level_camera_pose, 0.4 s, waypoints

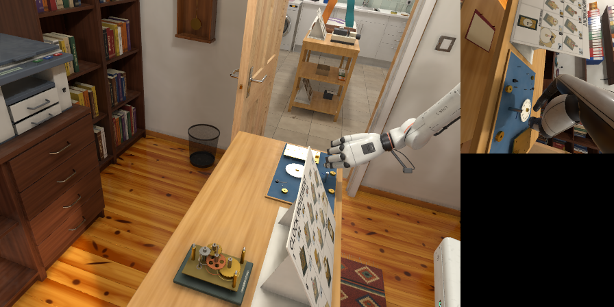R 450 635 980, -37 69 62, -86 0 -51, 6, tips 21 47 176, 22 85 178, 9 62 106, -14 57 94, -30 56 85. Base. Camera 1537, 6 54 84, 99 -10 0
R613659495463569562414500449006t500500500i500500500m500500500r500500500l500500500 B500500500

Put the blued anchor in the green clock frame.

R612669494463569563414500450012t500496500i499505500l500500499
